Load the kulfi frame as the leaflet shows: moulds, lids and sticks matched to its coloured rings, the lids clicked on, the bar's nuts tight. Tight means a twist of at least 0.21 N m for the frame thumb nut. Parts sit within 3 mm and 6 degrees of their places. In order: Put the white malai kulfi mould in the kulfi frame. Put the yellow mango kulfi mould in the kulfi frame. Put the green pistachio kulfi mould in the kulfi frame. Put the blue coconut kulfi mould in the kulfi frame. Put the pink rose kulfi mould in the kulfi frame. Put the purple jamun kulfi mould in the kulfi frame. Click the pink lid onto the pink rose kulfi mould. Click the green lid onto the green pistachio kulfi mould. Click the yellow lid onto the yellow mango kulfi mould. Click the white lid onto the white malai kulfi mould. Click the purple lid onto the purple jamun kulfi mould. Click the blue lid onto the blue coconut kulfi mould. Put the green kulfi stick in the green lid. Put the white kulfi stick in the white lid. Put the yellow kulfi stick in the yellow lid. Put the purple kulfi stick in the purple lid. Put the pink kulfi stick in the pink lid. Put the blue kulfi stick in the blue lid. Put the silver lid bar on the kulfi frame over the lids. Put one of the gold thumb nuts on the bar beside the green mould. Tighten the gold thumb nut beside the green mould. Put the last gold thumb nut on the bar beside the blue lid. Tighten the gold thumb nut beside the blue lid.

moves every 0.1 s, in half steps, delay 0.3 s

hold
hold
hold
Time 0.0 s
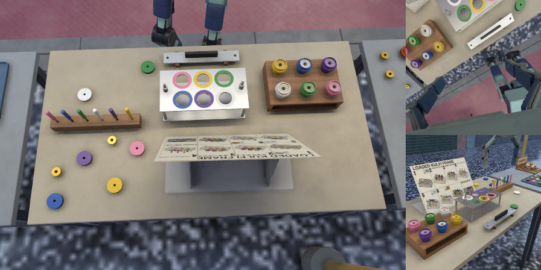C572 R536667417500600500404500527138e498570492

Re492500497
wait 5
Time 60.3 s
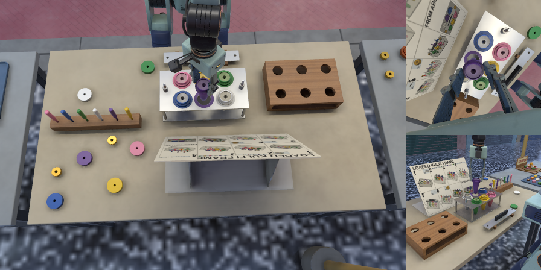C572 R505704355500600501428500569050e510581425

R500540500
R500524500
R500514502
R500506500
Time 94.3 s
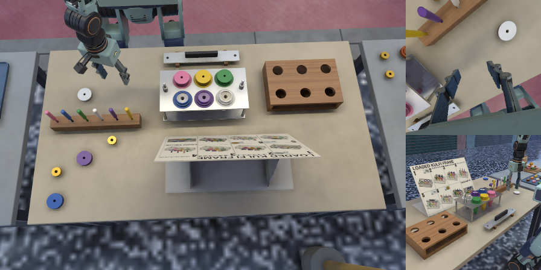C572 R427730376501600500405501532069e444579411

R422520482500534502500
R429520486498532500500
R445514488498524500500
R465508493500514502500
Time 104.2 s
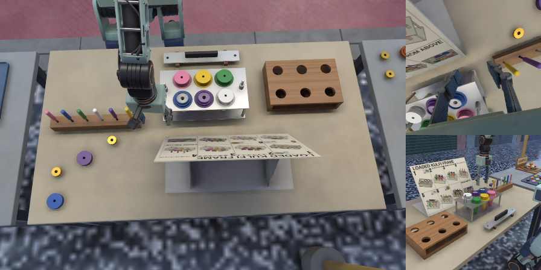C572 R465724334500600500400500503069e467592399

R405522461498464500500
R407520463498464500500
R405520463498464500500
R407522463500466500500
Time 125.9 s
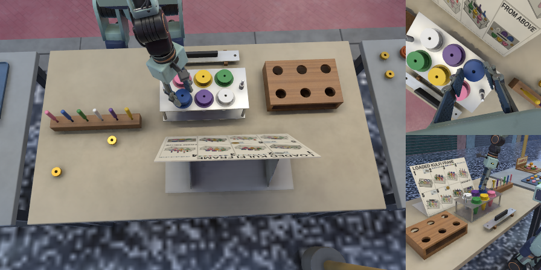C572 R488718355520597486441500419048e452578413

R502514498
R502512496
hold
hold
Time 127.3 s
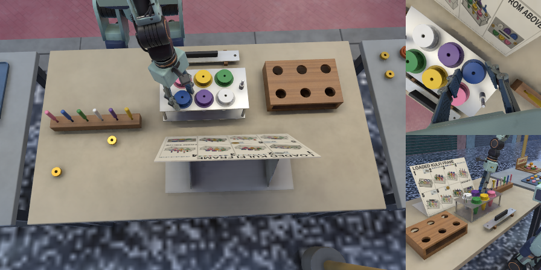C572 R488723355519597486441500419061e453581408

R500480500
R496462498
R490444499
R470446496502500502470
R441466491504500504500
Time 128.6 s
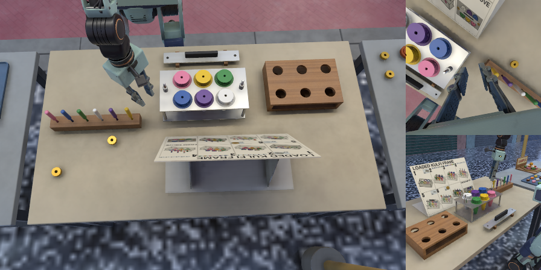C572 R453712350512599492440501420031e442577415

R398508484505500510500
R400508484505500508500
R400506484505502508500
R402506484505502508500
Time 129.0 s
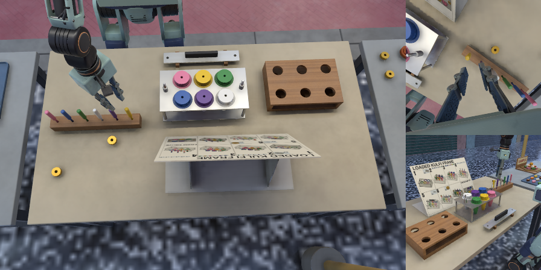C572 R431714346506600496439501421031e436580410

R421506486502502506500
R443504490502502506500
R469502494
R490500499
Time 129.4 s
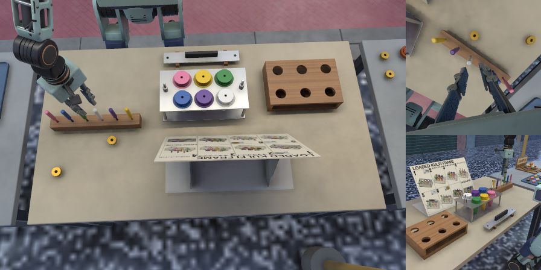C572 R412715343502600499438501421031e431583405

R498500500
hold
hold
hold
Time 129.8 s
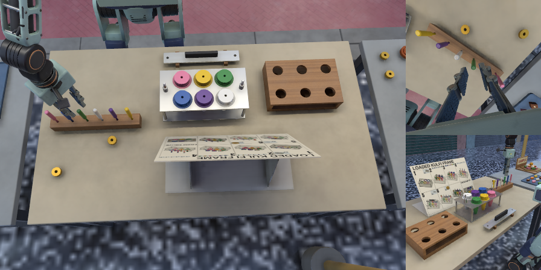C572 R406715342501600500438500422031e429585403

R500508500
R500518500
R500530500
R500536498
R500536500
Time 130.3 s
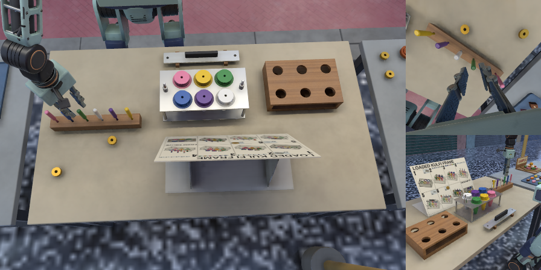C572 R406717343500600500438500422031e429585403

R500530500
R500520502
R500512500
R500506500
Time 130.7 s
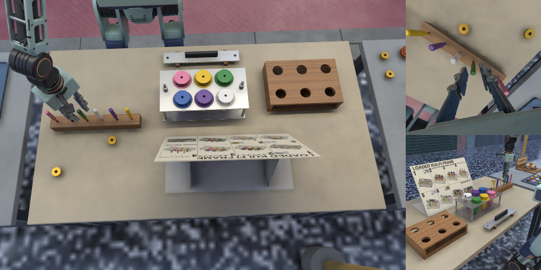C572 R406725342500600500438500422031e427589398

hold
R500500500500500500476
hold
hold
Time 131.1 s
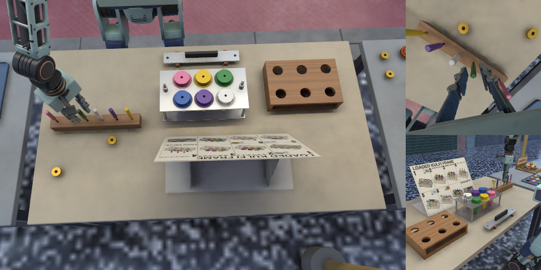C572 R406726342500600500438500422031e427590397

hold
hold
hold
hold
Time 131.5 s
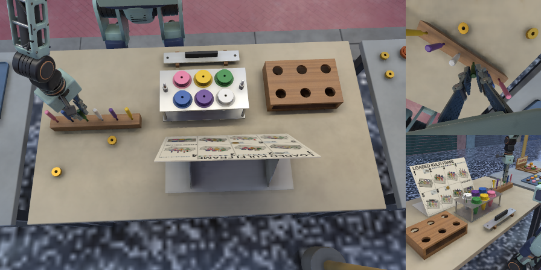C572 R406726342500600500438500422012e427590397

hold
R500488500
R500472500
R498450502
R498434500
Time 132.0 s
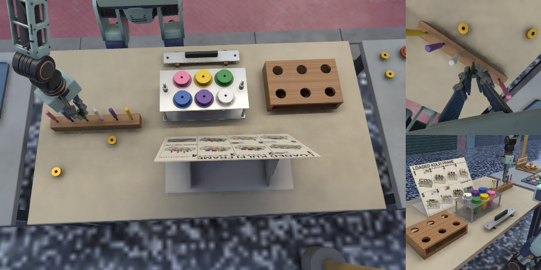C572 R406726342500600500438500422011e427589398

R500442500
R500464500
R500484498
hold
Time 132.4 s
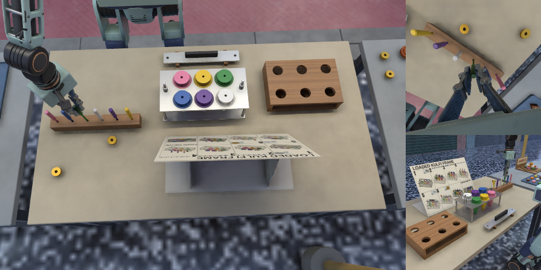C572 R406715342500600499438500422011e429584404

hold
hold
hold
R502490504
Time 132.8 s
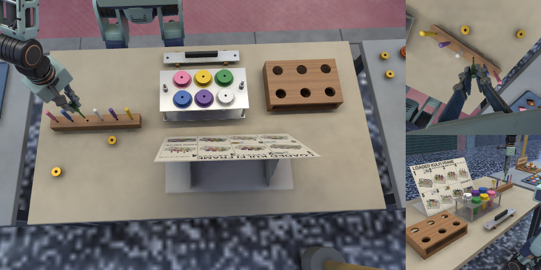C572 R406711342500600500438500422011e429583405

R511480507
R530472522
R551470536
R570474551
R583482558
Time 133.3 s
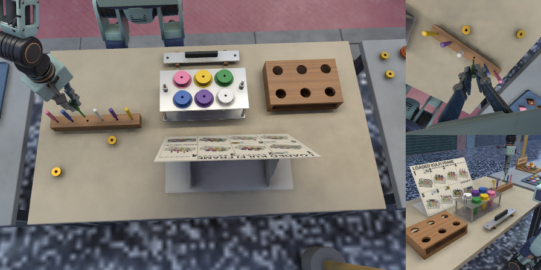C572 R407709343500600500438500422011e430582407

R589486561
R589486561
R592486553
R596486541
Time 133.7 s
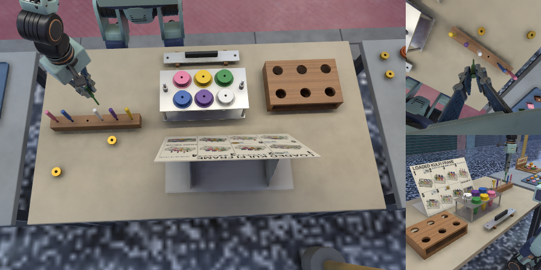C572 R424703355500600499438499422011e438574422

R601486528
R606484520
R605484514
R605484512
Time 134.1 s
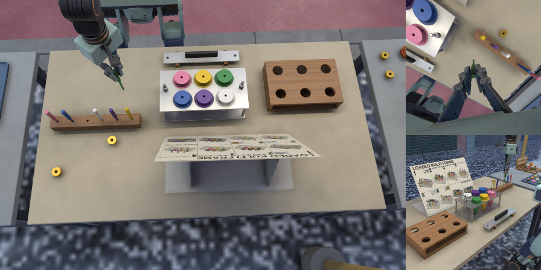C572 R442701364500600499438499422011e442571430

R607484514
R605486514
R605486512
R607484512
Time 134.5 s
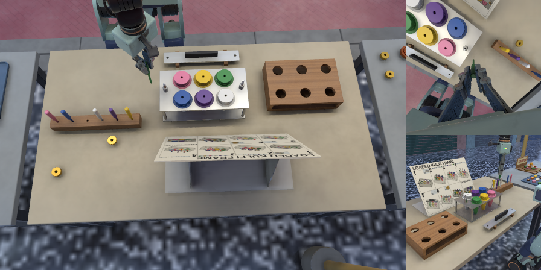C572 R466697368500600500438500422011e446571434

R605484514
R605484514
R607484514500500500500e543510485
R603488514
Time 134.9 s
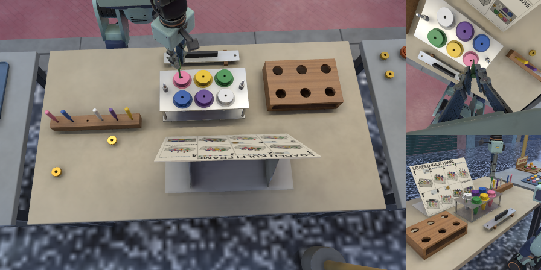C572 R489694371500600500438500422011e451571432

R587500511
R565510507
R537516505
R514516501
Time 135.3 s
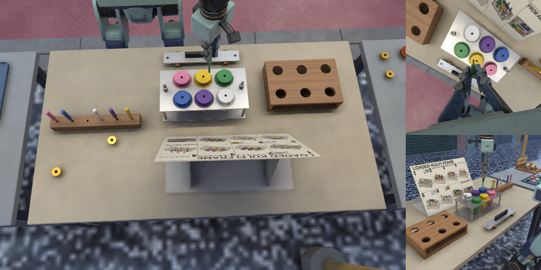C572 R513690374499600500438500422011e460574428

R502510500
hold
hold
R500504500
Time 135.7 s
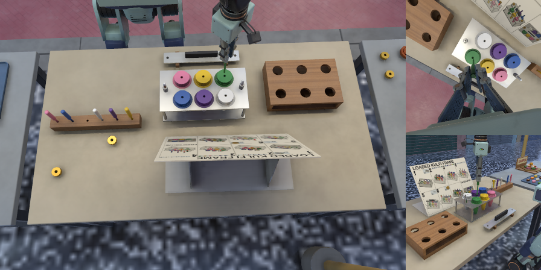C572 R522694375500600500438500422011e466577424

R500508500
R502512502
R502516502
R502520500
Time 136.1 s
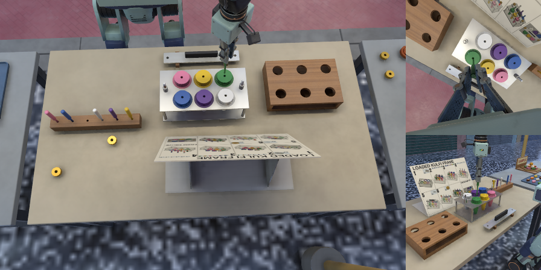C572 R522694375500600500438500422011e466577424

R500522500
R500526500500502498500
R500532498
R500544498500500500500
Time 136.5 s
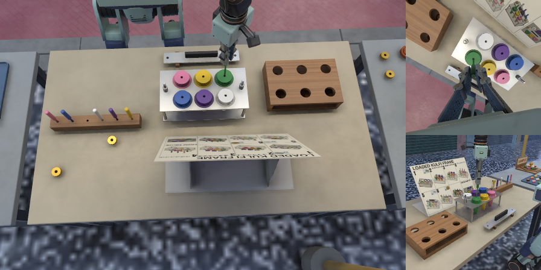C572 R523697375500600500438500422011e467578422

R502552498
R502548500
R502540500
R500526500
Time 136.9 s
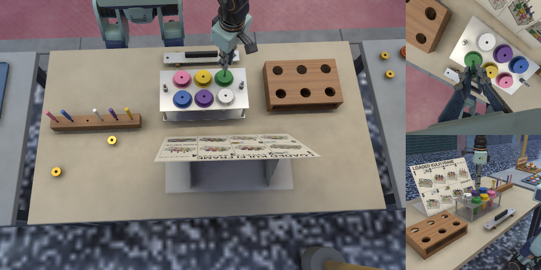C572 R522705375500600500437500422011e469580419

R500512500
R500506500
hold
hold
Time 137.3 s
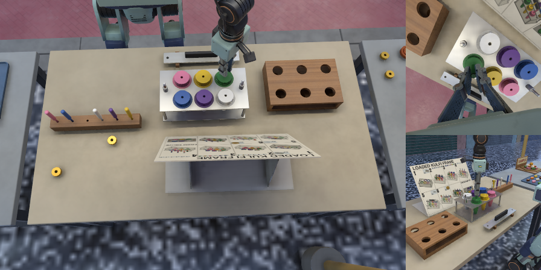C572 R523714375500600500437500422011e473583416

R500506500500500500514
R500506500500500500512
hold
hold
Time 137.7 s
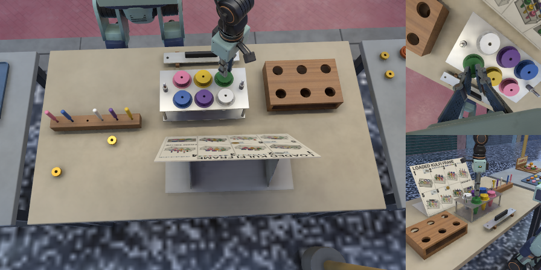C572 R523714375500600500437500422011e473583415

hold
hold
hold
hold
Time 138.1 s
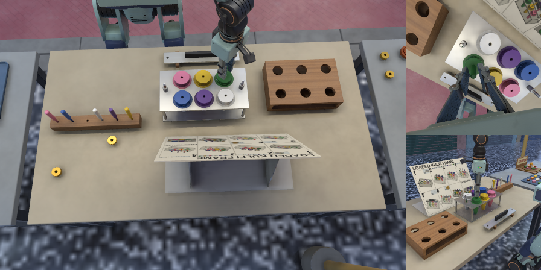C572 R523714375500600500437500422023e473583415

R500486500
R500468500
R498442500
R492426499500500500507
R469436490
R447464484
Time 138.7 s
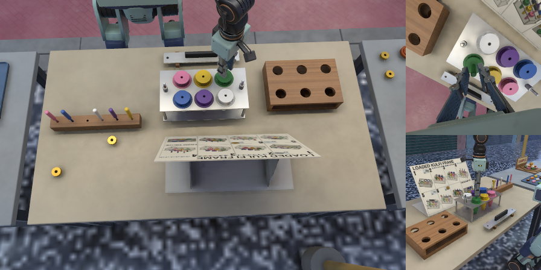C572 R523711375500600500437500422023e472582417

R420490474
R403510470
R393520468
R395520468
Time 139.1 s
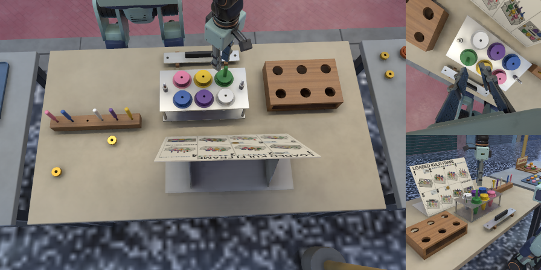C572 R516698373501600500437500422031e464576423

R397518468
R395520468
R395520468
R395520468
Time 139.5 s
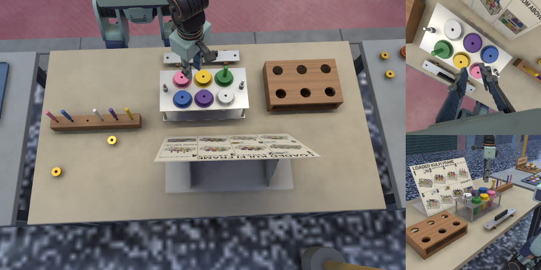C572 R491702365501600500437501422030e454575423

R395520466
R393520466
R395518466
R397518468
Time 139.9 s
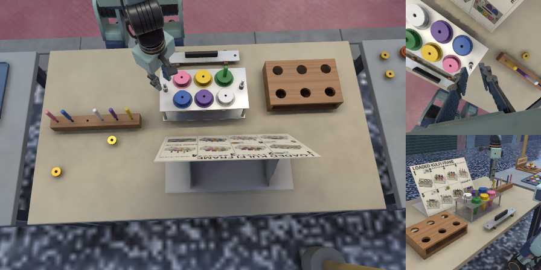C572 R471706359501600500437501422031e449575420

R395520468500498500500
R395520468
R399518468
R405516469498500502500
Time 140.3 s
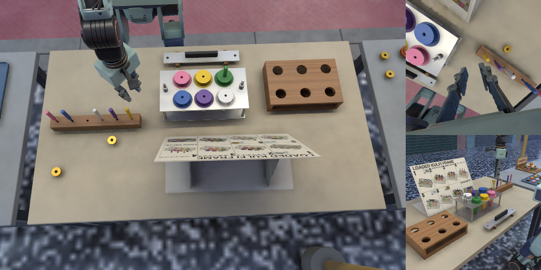C572 R447710352501600500437501422031e442577414

R430512477
R455508486
R481504493
R496500498
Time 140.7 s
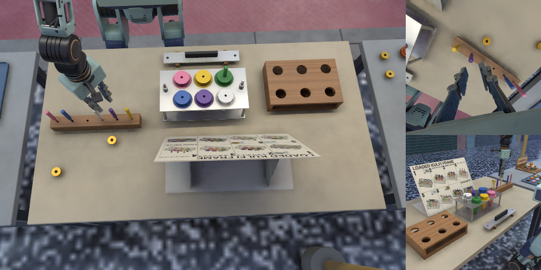C572 R425714345501600500438501421031e433581407

hold
hold
hold
hold
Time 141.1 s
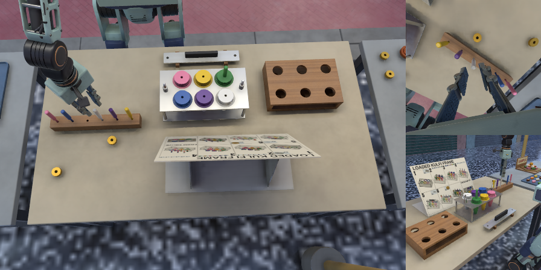C572 R419715343501600500438500421031e430583405

R500508500
R500518500
R502530498
R502538498
R500536498
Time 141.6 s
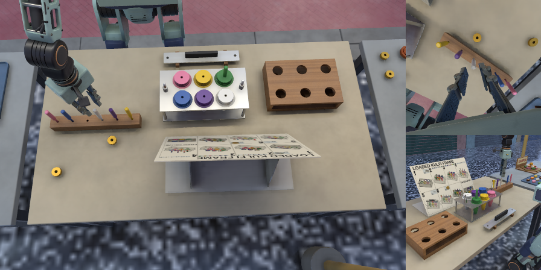C572 R419716343500600500438500421031e431583405

R500530498
R500520500
R500514500
hold
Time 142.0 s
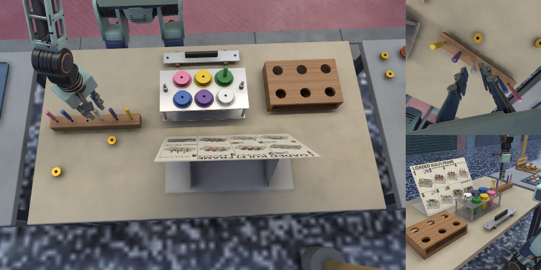C572 R419723343500600500438500421030e430586400

hold
R500500500500500500476
hold
hold
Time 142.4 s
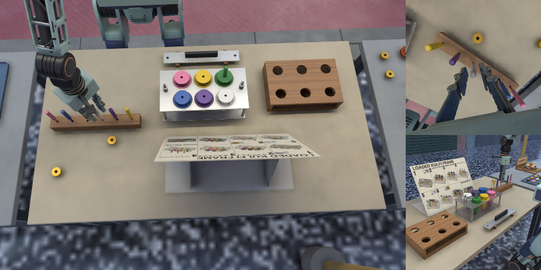C572 R419727343500600500438500421030e429588398

hold
hold
hold
hold
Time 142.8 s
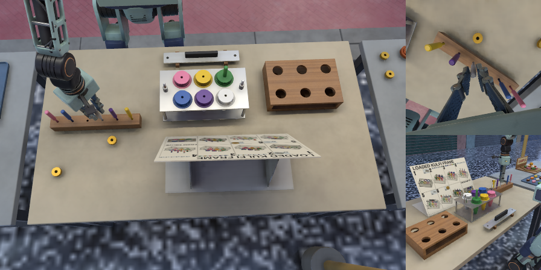C572 R419727343500600500438500421012e429588398

hold
R500486500
R500470500
R500450500
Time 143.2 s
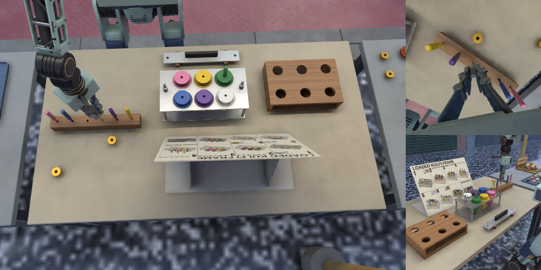C572 R419727343500600500438500421011e429588398

R500436500
R500444500
R500464500
R500484500
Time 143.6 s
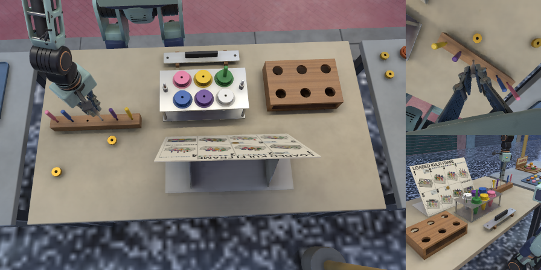C572 R419718343500600500438500421011e430585402

R500496500
hold
hold
R502490502
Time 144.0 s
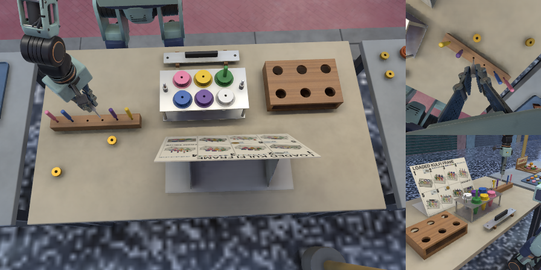C572 R419711343500600500438500421011e431581407

R509480507
R530472520
R553470530
R572474542
